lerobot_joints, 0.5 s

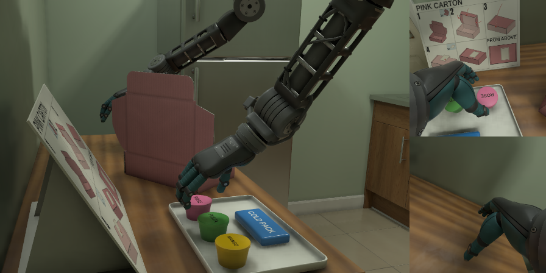R joints -48 -9 24 105 74 -27 -65, 202 -334 96, 21 15 -97, 97 -17 18, 96, tips 15 -12 123, 21 106 124, 4 106 125, -13 107 122. L joints -35 59 -45 99 94 26 -14, 162 287 69, 6 -44 -90, -99 -15 0, 74, tips 15 -2 125, 21 -91 126, 4 -91 125, -13 -92 122. Torso joints 636. Base. Camera 457 1029 365, -36 -90 -23, -93 37 2
{"right_j1.pos": -48.2, "right_j2.pos": -8.8, "right_j3.pos": 24.3, "right_j4.pos": 105.1, "right_j5.pos": 74.4, "right_j6.pos": -27.5, "right_j7.pos": -65.3, "right_grip.pos": 100, "right_thumb_x.pos": 14.9, "right_thumb_y.pos": -12.0, "right_thumb_z.pos": 123.1, "right_index_x.pos": 21.1, "right_index_y.pos": 105.6, "right_index_z.pos": 124.2, "right_middle_x.pos": 3.9, "right_middle_y.pos": 106.3, "right_middle_z.pos": 125.3, "right_ring_x.pos": -12.6, "right_ring_y.pos": 106.7, "right_ring_z.pos": 121.6, "left_j1.pos": -34.9, "left_j2.pos": 59.3, "left_j3.pos": -44.5, "left_j4.pos": 98.8, "left_j5.pos": 93.7, "left_j6.pos": 25.6, "left_j7.pos": -14.0, "left_grip.pos": 77, "left_thumb_x.pos": 15.0, "left_thumb_y.pos": -2.3, "left_thumb_z.pos": 124.6, "left_index_x.pos": 21.0, "left_index_y.pos": -91.4, "left_index_z.pos": 125.7, "left_middle_x.pos": 4.0, "left_middle_y.pos": -91.4, "left_middle_z.pos": 125.3, "left_ring_x.pos": -12.5, "left_ring_y.pos": -92.1, "left_ring_z.pos": 121.6, "t1.pos": 635.5, "forward.pos": 0.0, "left.pos": 0.0, "turn_left.pos": 0.0}

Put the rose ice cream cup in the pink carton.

{"right_j1.pos": -48.2, "right_j2.pos": -8.8, "right_j3.pos": 24.3, "right_j4.pos": 105.1, "right_j5.pos": 74.4, "right_j6.pos": -27.5, "right_j7.pos": -65.3, "right_grip.pos": 100, "right_thumb_x.pos": 14.9, "right_thumb_y.pos": -12.0, "right_thumb_z.pos": 123.1, "right_index_x.pos": 21.1, "right_index_y.pos": 105.6, "right_index_z.pos": 124.3, "right_middle_x.pos": 3.9, "right_middle_y.pos": 106.3, "right_middle_z.pos": 125.3, "right_ring_x.pos": -12.6, "right_ring_y.pos": 106.7, "right_ring_z.pos": 121.6, "left_j1.pos": -29.8, "left_j2.pos": 51.0, "left_j3.pos": -46.9, "left_j4.pos": 90.1, "left_j5.pos": 88.9, "left_j6.pos": 23.5, "left_j7.pos": -12.7, "left_grip.pos": 54, "left_thumb_x.pos": 15.0, "left_thumb_y.pos": -13.3, "left_thumb_z.pos": 124.6, "left_index_x.pos": 21.0, "left_index_y.pos": -80.4, "left_index_z.pos": 125.7, "left_middle_x.pos": 4.0, "left_middle_y.pos": -79.4, "left_middle_z.pos": 125.3, "left_ring_x.pos": -12.5, "left_ring_y.pos": -79.1, "left_ring_z.pos": 121.6, "t1.pos": 635.6, "forward.pos": 0.0, "left.pos": 0.0, "turn_left.pos": 0.0}
